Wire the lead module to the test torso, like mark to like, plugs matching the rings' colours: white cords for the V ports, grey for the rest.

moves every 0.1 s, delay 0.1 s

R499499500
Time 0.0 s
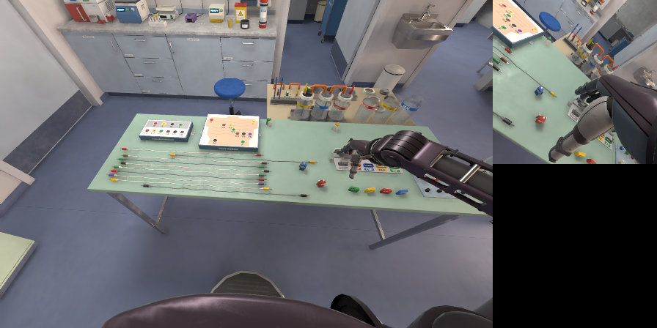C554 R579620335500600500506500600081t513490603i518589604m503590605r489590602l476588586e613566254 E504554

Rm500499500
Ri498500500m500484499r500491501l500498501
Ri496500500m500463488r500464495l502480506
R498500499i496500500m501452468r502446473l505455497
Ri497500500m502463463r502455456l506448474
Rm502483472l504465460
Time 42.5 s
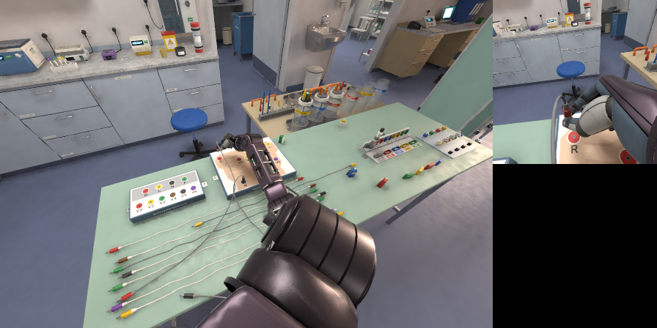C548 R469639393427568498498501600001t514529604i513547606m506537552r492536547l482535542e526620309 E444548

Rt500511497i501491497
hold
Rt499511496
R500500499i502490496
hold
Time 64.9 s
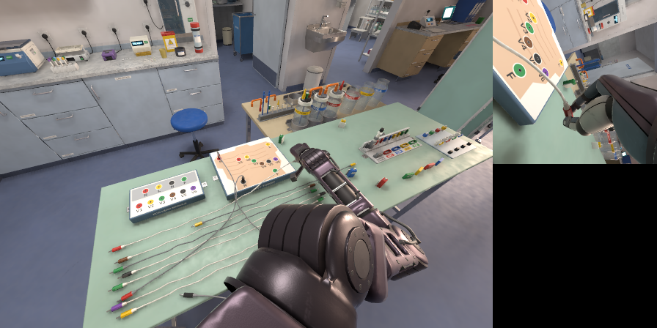C548 R551635376531588535458480588001t513530604i514550606m506538553r491536547l482534543e575606279 E444548

R475482518500502519500
R472488517499503518500
R470493516499503517500
R469496515498503518500
R468498514497503518500
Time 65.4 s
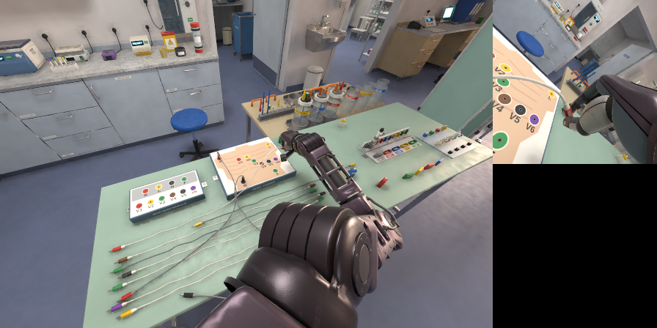C548 R536629385501594533471469590001t513530604i514550606m506538553r491536547l482534543e570607289 E444548

R467499513496503517500
R467500511495503517500
R466500509494503517500
R466500507493503517500
R466500505492503517500e483505515
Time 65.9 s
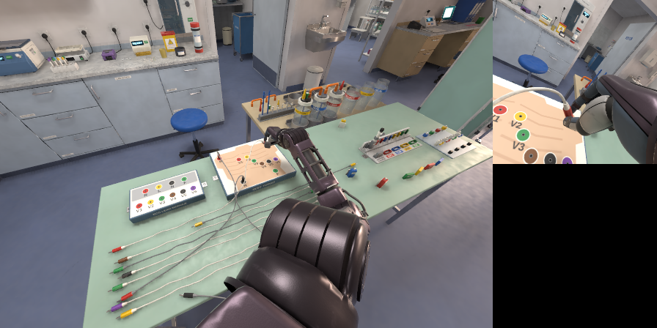C548 R517628391472593525487471595001t512531604i514550606m506538553r491536547l482534543e560612298 E444548

R465500503491502516500e483504513
R465500501491501516500
R466503499491500516500
R468507499491499516500t503511496i501489496l500501500
R475513499490499515500
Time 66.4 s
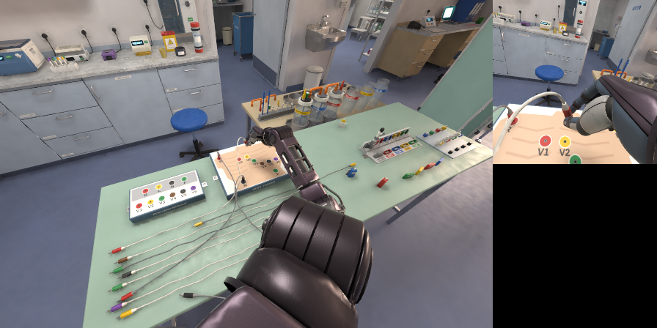C548 R498629392445583510496485599001t512531604i514550606m506538553r491536547l482534543e550615304 E444548

R482518500490498514500
R491520500491498513500
R497519500493498510500
R500516499497499505500
R500511499
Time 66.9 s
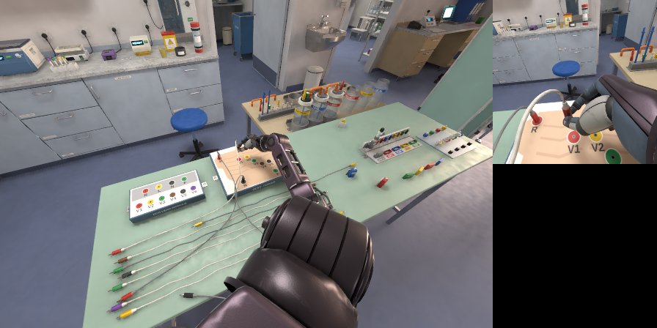C548 R491639392427569496494500600001t513531604i513549606m506538553r491536547l481535543e543617306 E444548

R499505499500500500500
R499501499
hold
hold
hold
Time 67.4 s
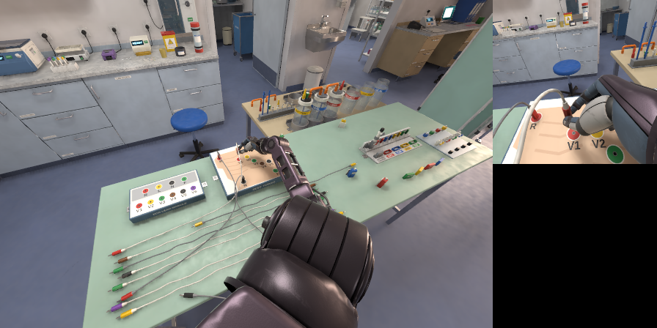C548 R491641392427568496494500600001t513531604i513549606m506538553r491536547l481535543e542618306 E444548

hold
hold
hold
R501508498
R502515498
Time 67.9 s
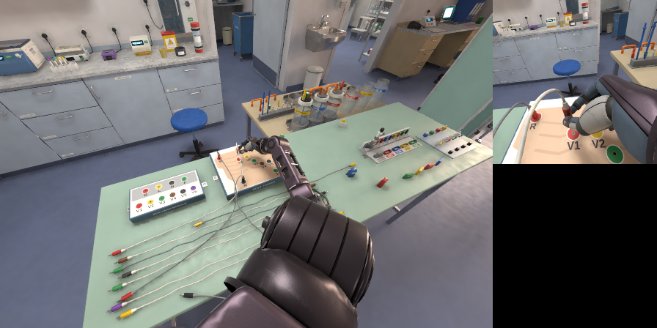C548 R491641392427568496494500600001t513531604i513549606m506538553r491536547l481535543e542618306 E444548

R501515498
R500510499
R499507499
R499505499
R499504499
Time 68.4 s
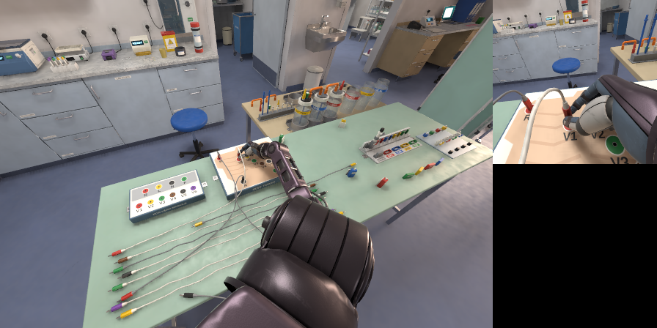C548 R492648392427568496494500600000t513531604i513549606m506538553r491536547l481535543e541619305 E444548

R500503499
hold
Rt501512496i502488496
Rt501514495i502485494
Rt501516494i502483493
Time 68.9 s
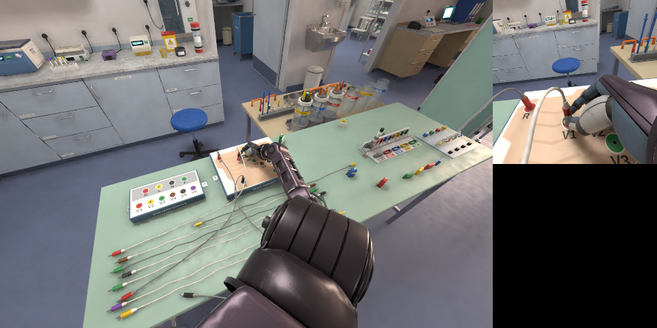C548 R492648392427568496495500600000t514531604i514550606m506538553r491536547l481535543e541619305 E444548

Rt502519492i503480491
R499504499t502521491i504479491
R499507498t502522490i504478490
R498507498
R498508499
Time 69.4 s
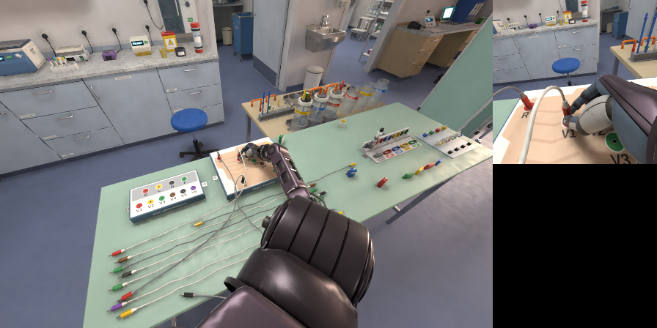C548 R492650392427568496495500600000t514532604i514549606m506538553r491536547l481535543e540619305 E444548

hold
hold
hold
R498503499t501523490i503475488
R498501499t501518492i503480491
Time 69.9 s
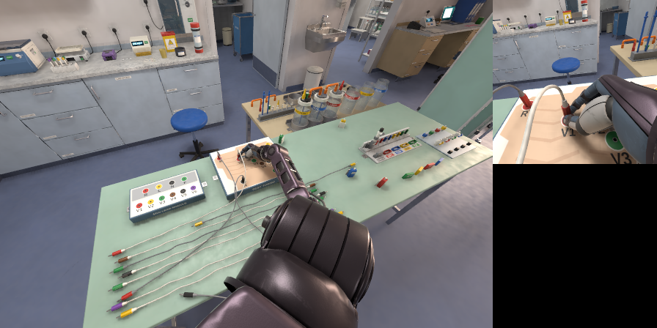C548 R492650392427568496495500600000t515532604i514549606m506538553r491536547l481535543e540619305 E444548

Rt500506498i500493498
Rt501499500i501501500
Rt501497500i501503500
Rt500497500i501504500
hold
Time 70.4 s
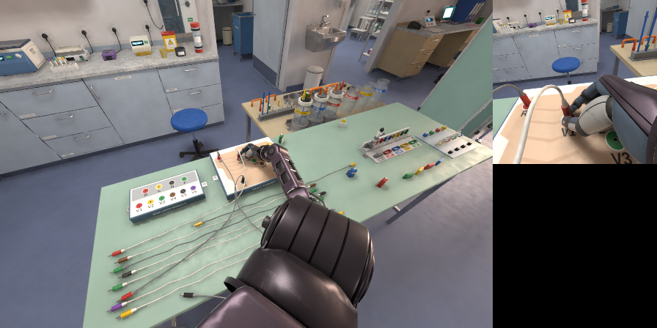C548 R492650392427568496494500600003t515529604i514552606m506538553r491536547l481535543e540619305 E444548

R499499499t500498500
Rm500500501r500499501l500499501
R499498499500500499500t499498500i499500500m500499505r500500503l500500502
R498493499500500493500r500498505l500499503
R497487499500500486500t498498500m500500505r500499503l501498505
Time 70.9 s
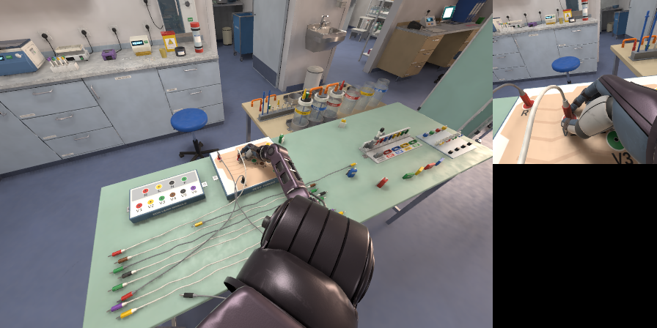C548 R492650392428570496494500600006t514527604i514554606m506537555r491536549l481535544e540619305 E444548

R496484499501500482500m500500503r500498504
R496484499501500481500l500500502
R496485499501500482500i499500500m500500502r500499503l500500501
R497484499501500482500t500504501i500494500m499499503r500500502l500500502
R497487499501499482500
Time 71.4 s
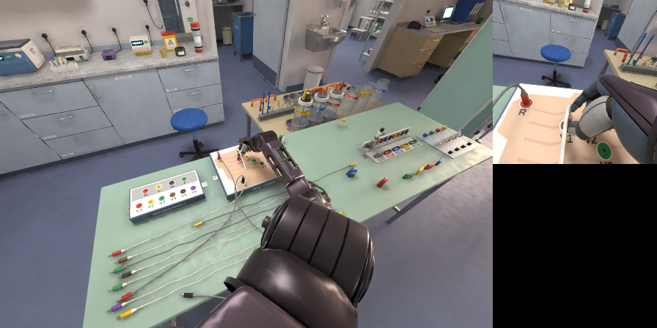C548 R491643391454589497495500600008t513525604i513554606m506537560r492533554l482533548e543615309 E444548

R497491499501499482500t500504500i501493499
R496495499501500482500t500506500i501493500m500500501
R496498499501500483500t500506500i501494500
R498499499501500489500
R499500499t500506500i501494499
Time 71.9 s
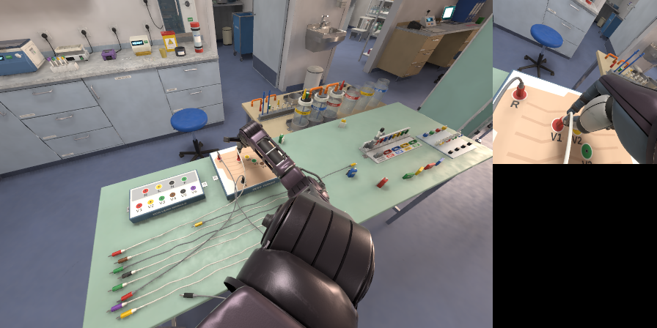C548 R491640392485599499494500600000t513532605i514545606m505536562r492534555l482533550e541610316 E444548

R500504499t500508499i501494498
R500507499t500509499i500497499
R500510499t501513495i502488495m500500499l501500499
R499514499t502522490i503478490m500500497r500500498l501500498
R499517499t504531484i506469483
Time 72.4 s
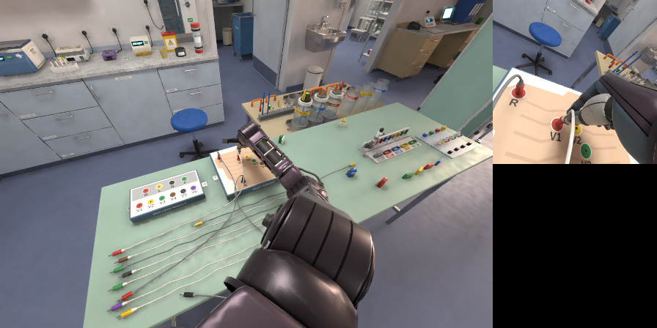C548 R491641392486599500495499600000t513534606i515544606m505536562r492534555l482533550e540611317 E444548

R500518499m500500497r500500497l501500498
R500518499t503532485m500500497l500500498
Rr500500498
Ri506474485m500500497r500500498l500500498
Rr500500498
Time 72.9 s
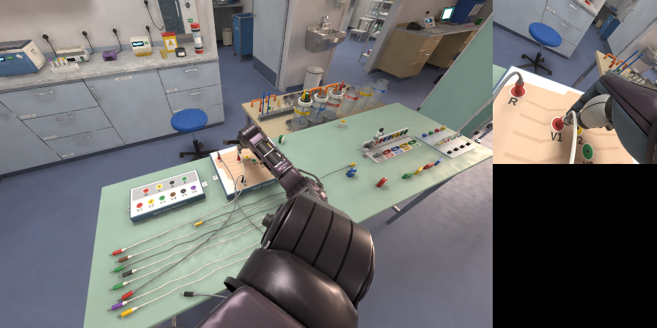C548 R491643393485599501495499600000t512534606i514541605m505536557r492533552l482533547e539611317 E444548

Rm500500497r500500498l500501498
Rr500500498
Rm500500498r500501498l500501498
Rm500501498
Rr500501499
Rr500501499l500501499
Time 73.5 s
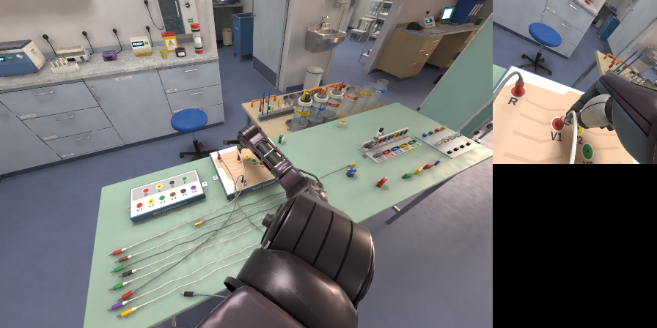C548 R491642393485599501495498600000t512534606i514541605m505537554r492534549l482534544e539611317 E444548

hold
R499509498
R499504498
R499503498t503525489i504480489m500500502r500500501l500500501
Rt502509496i501495497m500500505l501498502
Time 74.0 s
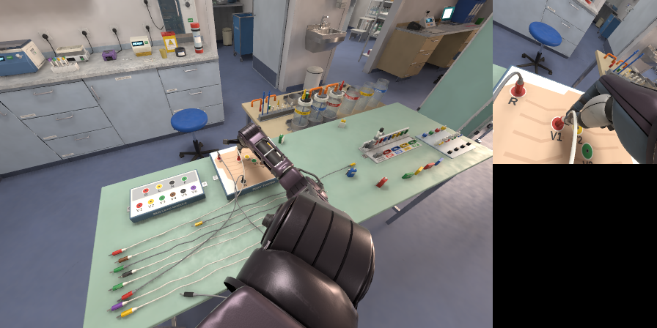C548 R491642393486599500495499600000t512534606i514541605m505537553r492535548l482535543e540611317 E444548

Rt501494498i499509500m500501507r500499504l501497505
Rt501490499i499512500m500499508l500499504
Rt501488499i498513500l500499503
Rr500500502
R499499499t500497500i499503500l500500501
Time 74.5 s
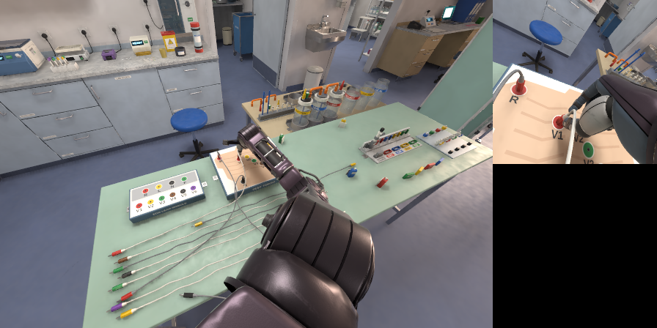C548 R491643392486599499495500600005t513527604i513552605m505537562r492534552l482533547e540611316 E444548

Rt500501501i500499501r500500502l500500501
R502493499l500500502
R505485500r500500502e509491506
R506476499501500499500e517481511
R506470498501499498500e522472514
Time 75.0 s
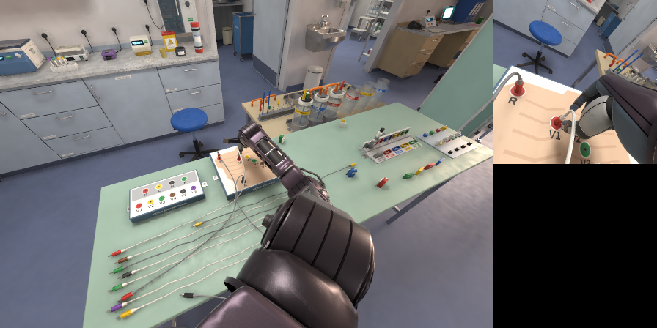C548 R492640392486599499495500600008t513525605i513554606m505536562r492534554l482533550e542609317 E444548

R519473495503498495500r500500501e534465509
R536481492505497492500e545463499
R546489489506496491500e543475487
R549495487506496490500
R549499485505496489500
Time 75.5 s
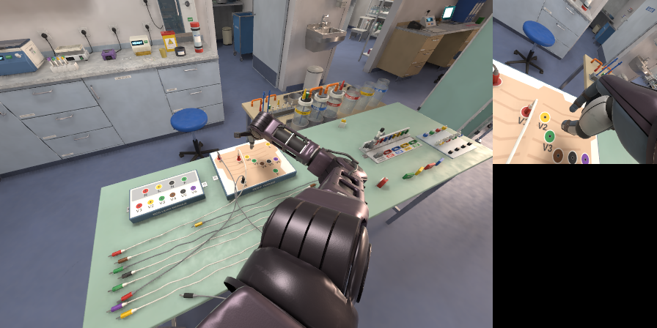C548 R506628389496600506490494599008t513525605i513554606m505536562r492534555l482533550e560594317 E444548

R548501482505496489500
R548502477505496489500
R546502474504496489500
R544503472504496489500
R542503470504497489500e517505455
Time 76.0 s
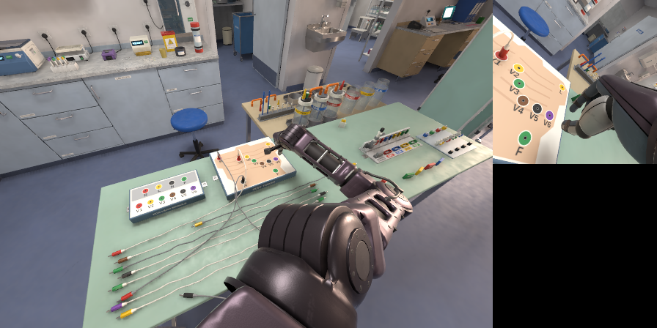C548 R533628379515598516480487597008t513525605i513554606m505536562r492534555l482533550e575596298 E444548

R541503468503497488500e510513450
R539505466502496488500e507509450
R538507465502496488500
R537508465502496488500
R536511464501497488500
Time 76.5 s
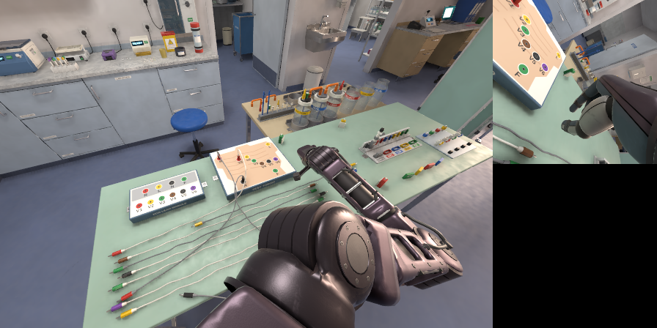C548 R556631362533591523471487595008t513525605i513554606m505536562r492534555l482533550e582598272 E444548

R533515463501497489500
R529520462500497489500
R526524461500498488500
R523526462500499487500
R520527464500499488500
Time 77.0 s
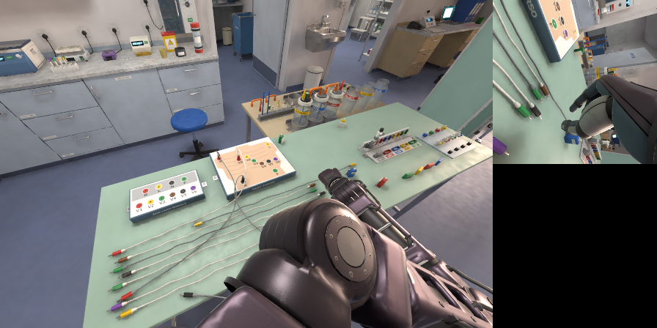C548 R575639342551582527463492592008t513525605i513554606m505536562r492534555l482533550e582594246 E444548

R516525469499499489500
R513521474499499490500e487503479
R507513485499500494500e494501489
R502505494500500497500e499500497
R499500499500500499500e501499500
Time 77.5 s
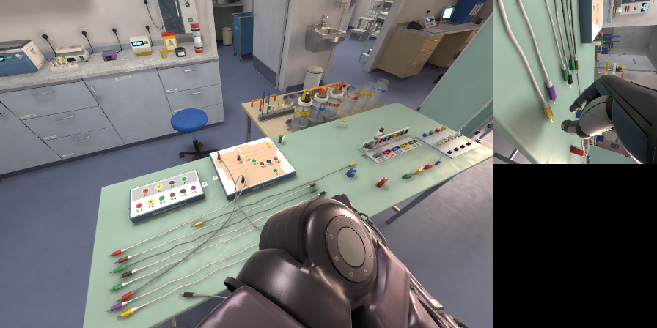C548 R584651327565571528460500592008t513525605i513554606m505536562r492534555l482533550e574597232 E444548

Re501499501
hold
hold
R501512503
R504523505
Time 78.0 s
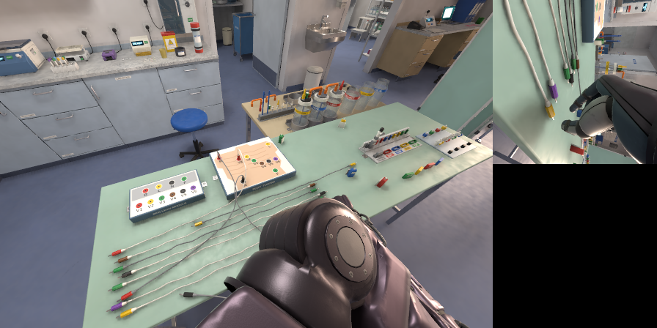C548 R584651327565571528460500592008t513525605i513554606m505536562r492534555l482533550e574596232 E444548

R503522504
R500515502
R498508500500501500500
R498502499
hold
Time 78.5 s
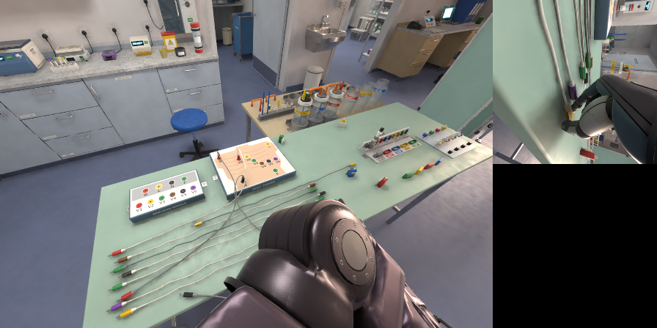C548 R586660329565571527461500592008t512525605i513554606m505536562r492534555l482533550e571602234 E444548

Rt501506500i501493500
hold
Rt500507499i501492499
Rt500506499i501490498
Rt500504499
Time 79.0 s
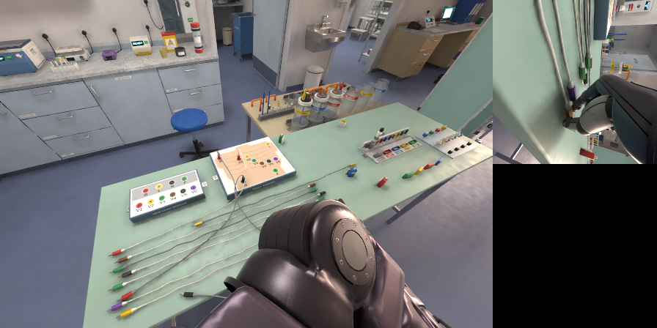C548 R585660329565570528461500592002t512530605i513552607m505536562r492534555l482533550e571602234 E444548

Rt501508497i502487496m500500498r500500498l501500499
R500500499t502511496i503484494m500500497l501500498
R500495499r500500497
R499489499t501513496m500500497l501500498
R498480500t500510497i501490497m500500497r500500498l501500498
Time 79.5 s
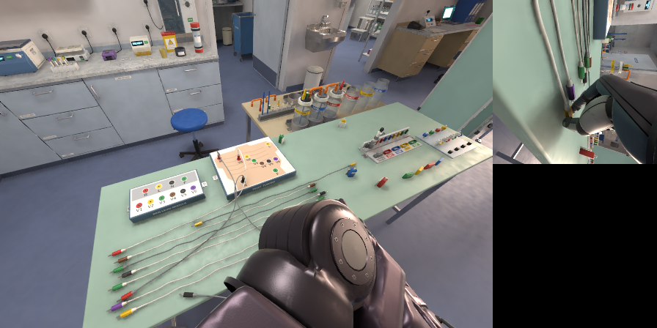C548 R586658329565571527461500592001t513529605i514548606m505536560r492534553l483533548e572602234 E444548

R499477499t500507498i500493498r500500498l500500498
R499484500t501507498i501493498m500500498r500500498
Rt501508498r499501498l500501499
R498499500
hold
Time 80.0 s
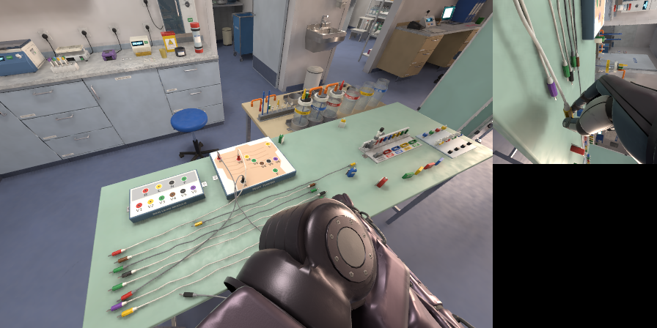C548 R585651329565571527461500592001t512529605i513549606m505537557r492534550l482533546e575597233 E444548

R498498500500499501500t501510497i501491497
R495492508501499506500t502513496i502487496m500501499r500501499l500501499
R491485517502498511500m500500498r500501498
R486479526502497515500l500500498e518485521
R483474531502498517500m500500498r500501498l500500498e516489524
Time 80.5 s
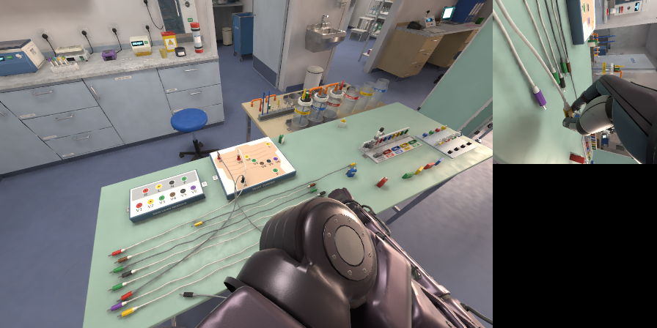C548 R583647334556577530459494591001t513530605i514549607m505537555r491535549l482534545e578594236 E444548

R480473533503499518500e513493526
R479475532503499518500e509498527
R477478533502500518500e502510527
R474480534501501519500e494523529
R471484533500501519500e486532531
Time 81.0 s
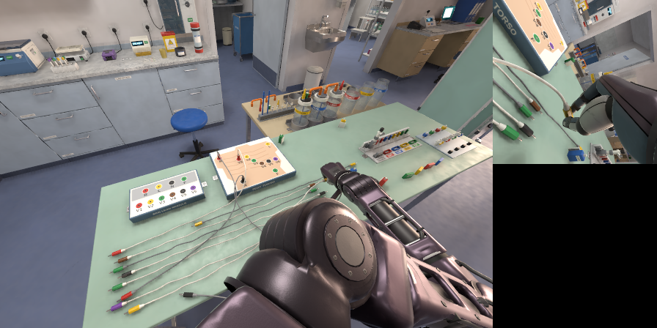C548 R571635352527590533463477590001t513530605i514549607m505537554r492536547l482534543e584592250 E444548

R469488532500501518500e484531533
R468491533500502518500e486523536
R468494532498503518500
R467496530497503517500
R465497530496503517500
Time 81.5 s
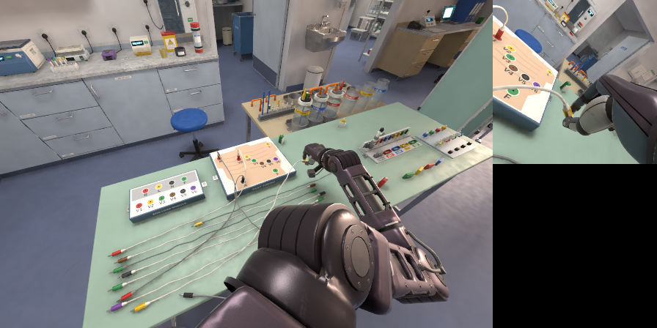C548 R554630369496595531476469592001t513530605i514549607m505537554r492536547l482534543e577605268 E444548

R463497530495503518500e488505537
R464497528495503517500t503514495i502486495m500501499r500500499l500501500e488502536
R463498527494503517500t503517494i502484494
R461498525493502517500t503519493i503482493
R459498522492501516500t503521492i504479491
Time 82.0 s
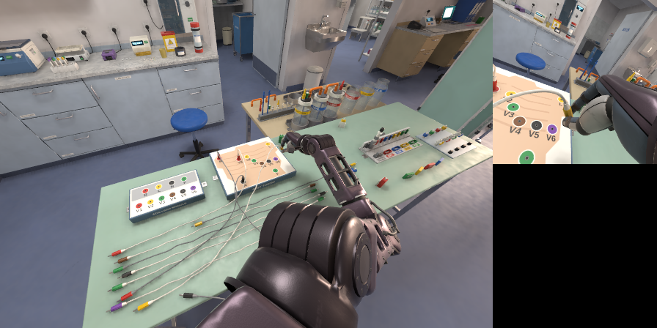C548 R534629385466592522491474596001t513530605i513549606m505538553r492536547l481535543e570609288 E444548

R458499519491501516500t503522491i503477490
R457500517491500516500t505523490i499474487
R457502514491499516500t507523489i504475488
R459506511491499515500
R462512509490498515500t506523490
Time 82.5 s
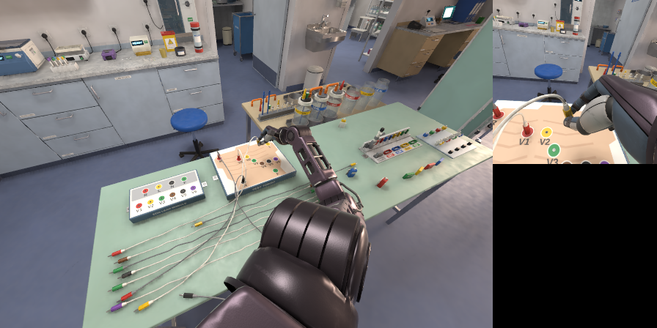C548 R510629394440580507497489599000t512531605i513549606m505538553r492536547l481535543e558610303 E444548

R474520506491498513500
R487524503494498510500
R495522500497499505500t503520492i504479491
R499516499t502518493i503481492
R500508499500500500500t502517494i503483494
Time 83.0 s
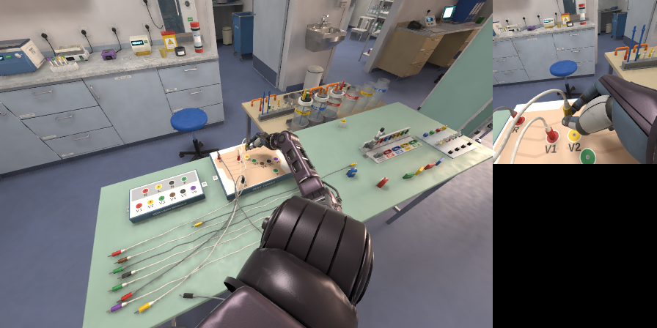C548 R500640396427568496495500600001t515530605i513548606m505538553r492536547l481535543e548613309 E444548

Rt501513496i502488496
hold
Rt501512496i501486495
hold
R500501499
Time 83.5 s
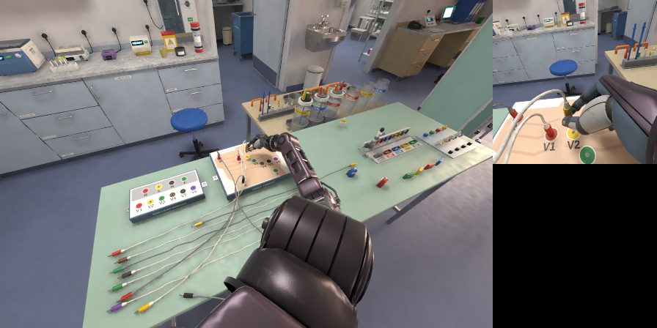C548 R500641396427568496494500600001t514530605i513549607m505538553r492536547l481535543e547613309 E444548

R500507499
R501513499
R501513499501500500500
R500510499
R499506500
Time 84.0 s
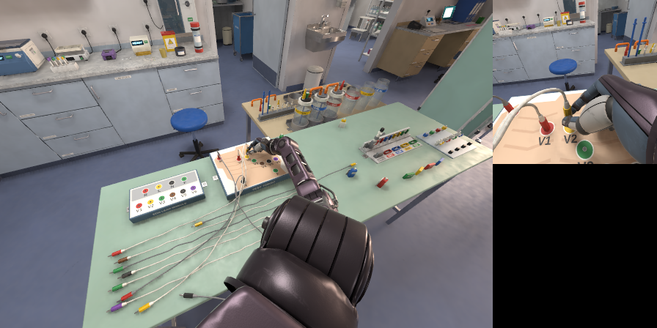C548 R501646396427568496494500600001t514530605i513549607m505538553r492536547l481535543e546614308 E444548

R499504500
R499504499
hold
R499501499
hold
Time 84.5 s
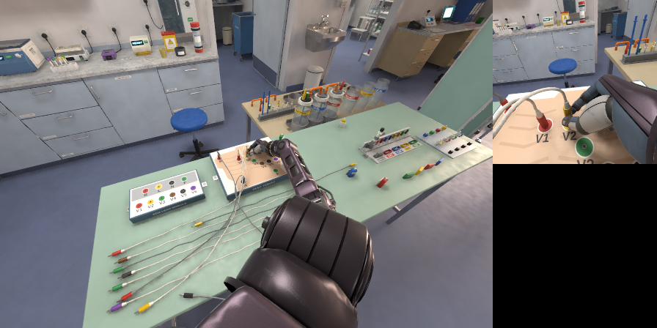C548 R501648396427568496494499600001t514530605i513549607m505538553r492536547l481535543e545615308 E444548

hold
Rt500512496
hold
R499503499
R499506499
R499507499t500515495i503484494
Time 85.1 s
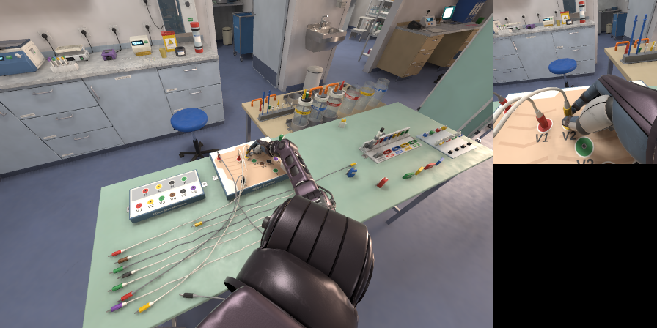C548 R501649396427568496494499600001t514530605i513549607m505538553r492536547l481535543e545615308 E444548

R499506499t500517494i503482493
R499506499t500519492i504480492
Rt500521491i504479491
R499504499499500499500t500524489i504477489
Ri505476488
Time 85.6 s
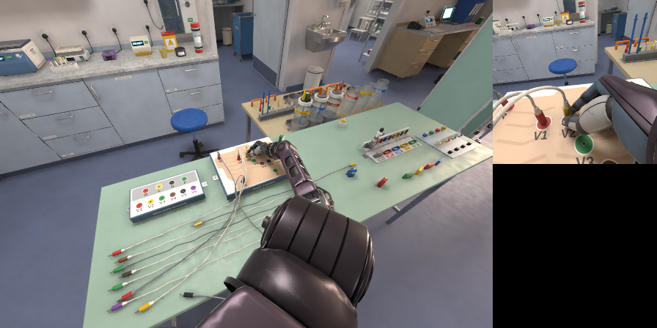C548 R501650397427568497494499600001t515530605i513548606m505538553r492536547l481535543e544615309 E444548

Rt500523490
hold
Rt501526488i505474487
R499502499t501527487i506473486
R499501499t500521491i504479491
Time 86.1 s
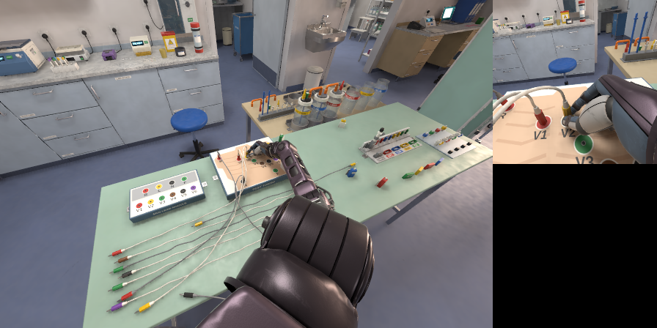C548 R501650396427568496494499600000t515530605i513548606m505538553r492536547l481535543e544615309 E444548

Rt500507498i501493498
Rt500499500i500501500
Rt500497500i500503500
Rt500495500i500505500
Rt498495500i499506499m500498503r500499504l501498502
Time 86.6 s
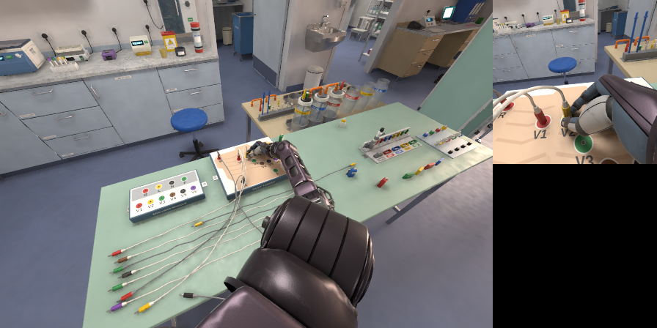C548 R501651396427569496494500600004t515528605i513551606m505538553r492536547l481535543e544615309 E444548

Ri499504499m500499503r500499503l500499502
Rt498499499i499501499m500500505r500498506l500498505
R499498499500500499500t499501500i500499500m500500503r500500503l500499503
R497492499501500492500m500498504r500500503l500500501
R496486498501500486500m500499504r500500502l501499502
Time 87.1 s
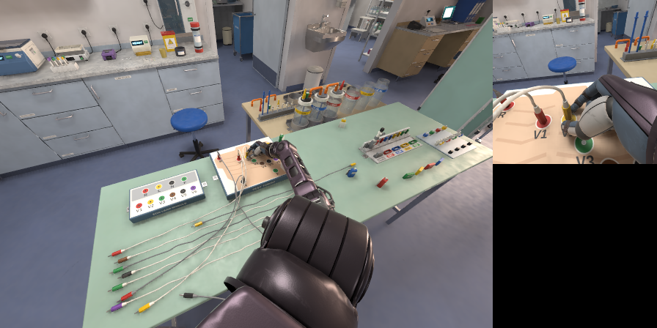C548 R501650396429570496494500600009t513524605i513554605m505537558r492534552l482533547e544615308 E444548

R496484498501500482500m500499503
R496484498501500482500r500500502
R496484499501500482500m500501501l500500501
R496485499501500482500t500506500i501494500m500501502r500500501l500501501
R496488499500500482500
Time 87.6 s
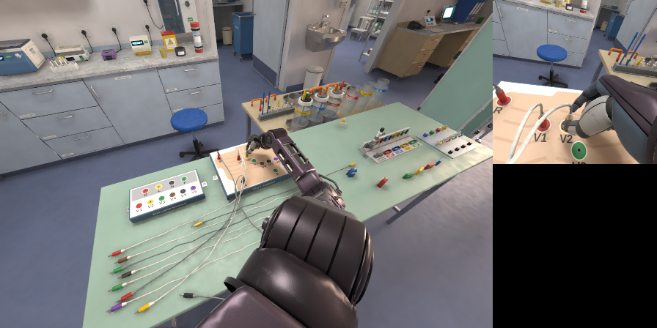C548 R500643396455589498495500600007t513525605i513554606m505536561r492534555l482532549e549610311 E444548

R496491499500499482500t500507500i501494500
R497494499501499482500t500506500i501494500
R497497499501500484500t500506500i501494500
R498499499501500490500t500506500i501494499
R499501499500500496500t500508499i501493498
